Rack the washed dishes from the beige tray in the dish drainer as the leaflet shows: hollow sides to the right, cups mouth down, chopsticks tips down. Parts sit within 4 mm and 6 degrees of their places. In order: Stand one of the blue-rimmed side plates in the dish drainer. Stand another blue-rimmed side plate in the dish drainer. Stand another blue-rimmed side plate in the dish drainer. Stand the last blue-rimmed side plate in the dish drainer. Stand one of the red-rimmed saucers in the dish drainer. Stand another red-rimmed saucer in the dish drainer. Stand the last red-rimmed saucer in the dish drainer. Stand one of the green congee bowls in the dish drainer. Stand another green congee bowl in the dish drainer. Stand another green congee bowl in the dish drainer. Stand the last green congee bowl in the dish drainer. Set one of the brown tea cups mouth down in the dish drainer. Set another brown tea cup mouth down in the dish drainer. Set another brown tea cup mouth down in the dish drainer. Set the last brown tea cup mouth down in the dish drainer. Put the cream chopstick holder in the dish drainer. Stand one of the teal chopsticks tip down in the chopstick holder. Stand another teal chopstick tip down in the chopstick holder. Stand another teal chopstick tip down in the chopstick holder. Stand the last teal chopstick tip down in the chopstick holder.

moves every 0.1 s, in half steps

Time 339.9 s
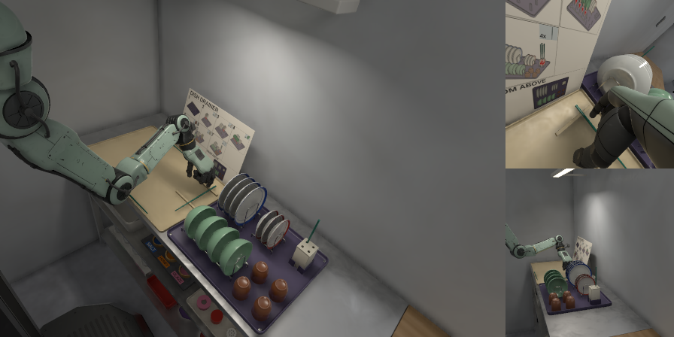C539 R480717488489599504591512460048t520510649i519602650m508553589r486549580e422668416

R505490498496508500500t500504495i500496494
R506490496496508500500t500506491i501493488
R504492495496506500500t500506489i502491484
R506492496494506499500t501506487i502492486
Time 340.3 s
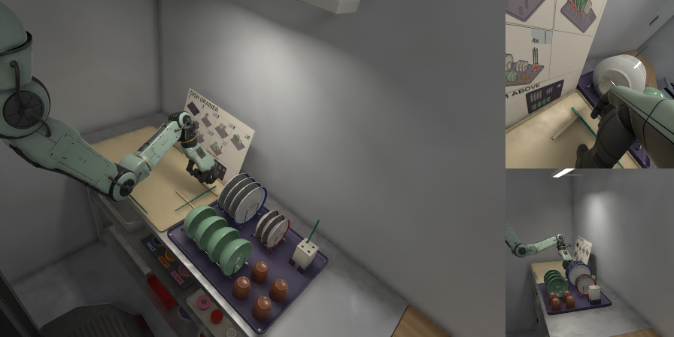C539 R481715487489599502588511454036t520517639i521592636m508553589r486549580e423666418

R506496496494508499500t502508488i501496492
R506502496494508499500t502510492i501496497
R509504495494508499500t501511496i501495499
R510508493493510501500t500508499i501492500
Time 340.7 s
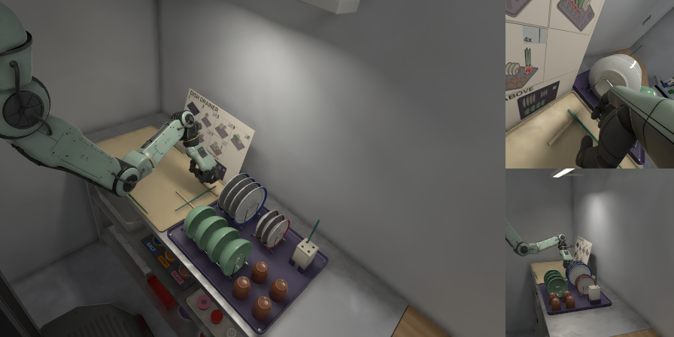C539 R483715486489599498585508448021t522529629i523585630m508553589r486549580e425664421

R510514493493512501500i501491500
R512522492489516499500t500504500i500495500
R516528490487518499500t500506500i500495500
R516526490487518499500t500496500i500499500r500500499
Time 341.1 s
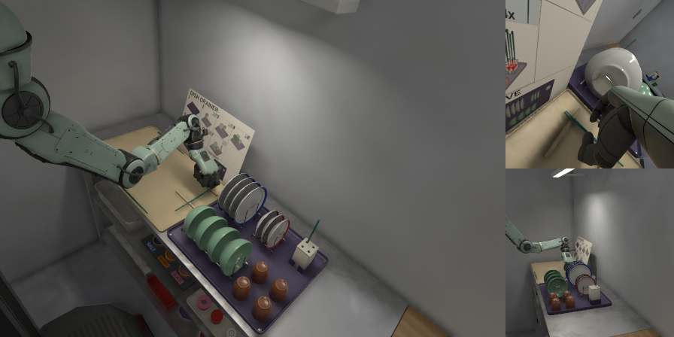C539 R486721484489599490578503437011t522535629i523578630m508553589r486549580e428660427

R512522492489516499500t500498499i500496499m500500497r500500497
R506510496494510499500t500498500i500498500m499500501r500499500
R503502499t500503500r500500501
Rt500504500m500500502
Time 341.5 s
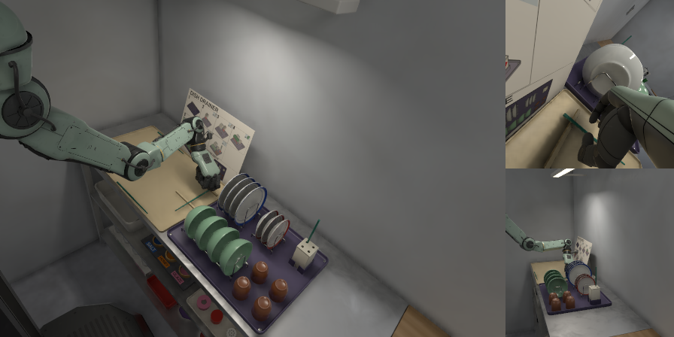C539 R487723483488598487574500432011t522534629i524576630m508553590r486548580e431656431

Rt500501500
R500502500t500502499i500497499m500500498r500500498
R501512498500498500500t500502500i500499500m499500500r501500500
R504522497500496500500t500501500i500499500m500499500r501500500
